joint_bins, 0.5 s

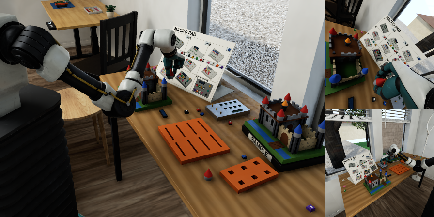R joints 35 27 98 28 -92 1, 577 -392 171, 0 1 -100, 100 5 0, 16, tips 15 31 124, 24 60 126, 7 63 125, -10 42 56, -22 41 51. Torso joints 326. Base. Camera -576 -905 728, 78 37 -50, 43 -90 0

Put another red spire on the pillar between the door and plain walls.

151 70 98 30 127 169 2 128 128 128 128 128 128 128 128 128 128 128 128 128 128 128 128 128 128 128
